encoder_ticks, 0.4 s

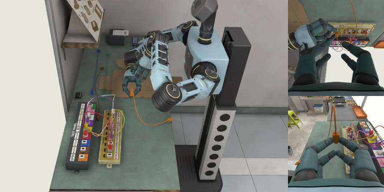R joints 55 34 -67 112 91 -42 60, 404 106 180, 0 90 -43, 100 0 0, 10, tips 18 -12 131, 19 14 131, -19 7 128, -19 -6 128. L joints 106 47 -73 134 93 -102 -4, 379 123 302, 42 0 -91, 0 100 0, 27, tips 18 22 131, 19 -22 131, -19 -22 131, -19 22 131. Torso joints 689. Base. Camera 405 1313 1173, -4 -77 -64, -100 2 4
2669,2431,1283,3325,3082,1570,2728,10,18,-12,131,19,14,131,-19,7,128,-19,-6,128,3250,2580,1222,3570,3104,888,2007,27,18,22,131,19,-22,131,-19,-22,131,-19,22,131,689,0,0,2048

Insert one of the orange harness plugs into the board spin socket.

2668,2431,1283,3325,3083,1569,2727,0,18,-6,128,19,2,126,-19,4,127,-19,-3,126,3218,2609,1205,3591,3057,923,2007,12,18,14,128,19,-9,127,-19,-9,127,-19,10,127,689,0,0,2048
